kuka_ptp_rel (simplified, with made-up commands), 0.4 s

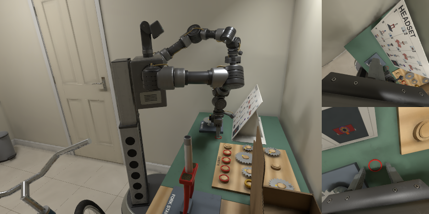R joints 89 11 -120 103 -61 -7 25, 454 -107 794, 0 0 -100, -42 -91 0, 58. L joints 124 2 -132 62 -70 48 -16, 631 140 1124, 0 0 -100, 30 -95 0, 0. Torso joints 729. Base. Camera 79 -1183 1390, 2 94 -33, 100 -5 -8

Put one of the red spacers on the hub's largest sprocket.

R: PTP_REL {A1 -1.19, A2 -0.22, A3 -0.47, A4 -1.21, A5 0.61, A6 -0.68, A7 -0.90}
